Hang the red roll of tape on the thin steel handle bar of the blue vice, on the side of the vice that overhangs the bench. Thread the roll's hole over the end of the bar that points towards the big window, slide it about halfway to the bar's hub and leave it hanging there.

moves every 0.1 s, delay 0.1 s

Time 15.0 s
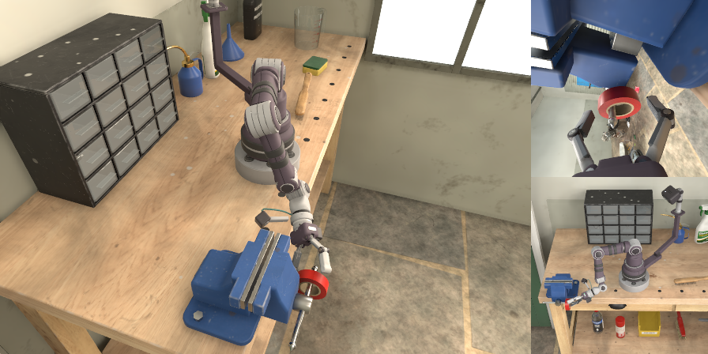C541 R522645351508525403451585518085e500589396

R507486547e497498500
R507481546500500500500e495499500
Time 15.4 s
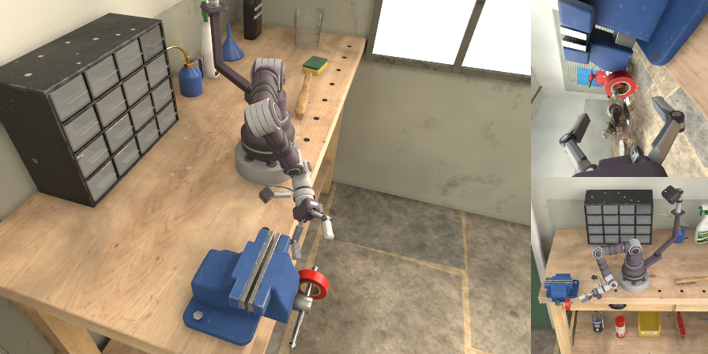C541 R524640366507525404451585519092e499588396

hold
hold
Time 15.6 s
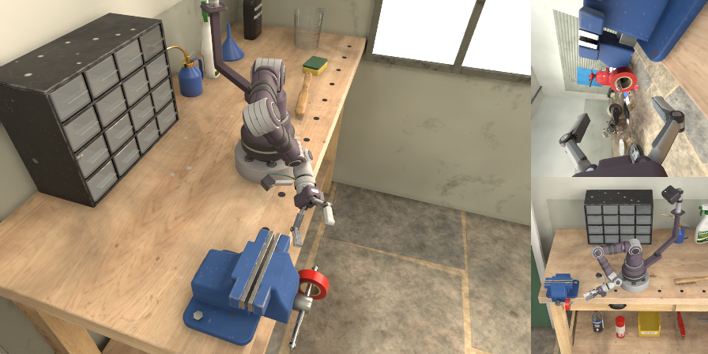C541 R524638369507525404451585519092e499588396

hold
hold
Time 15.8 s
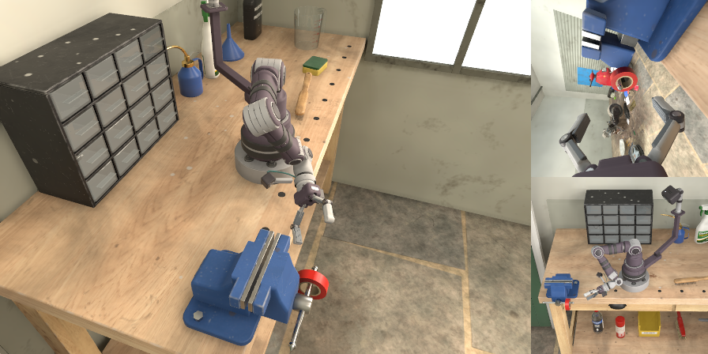C541 R524638370507525403451585518092e499588396

hold
hold
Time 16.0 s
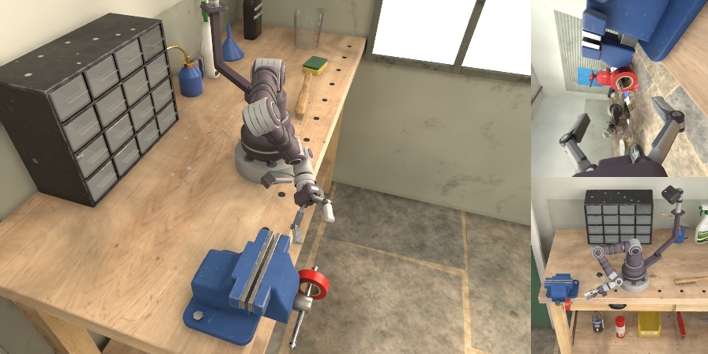C541 R524638370507525403451585518092e499588396

hold
hold
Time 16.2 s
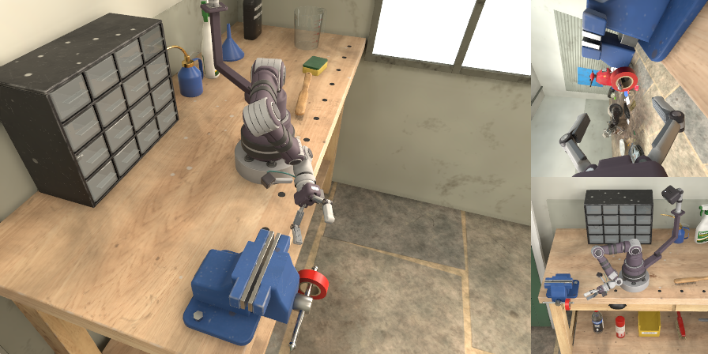C541 R524638370507525403451585518092e499588396

hold
hold
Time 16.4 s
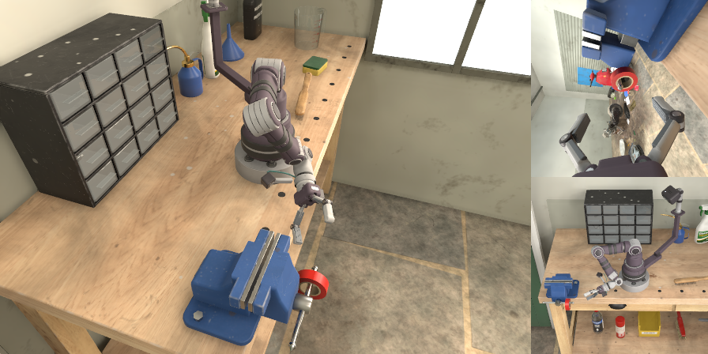C541 R524638370507525403451585518092e499588396

done
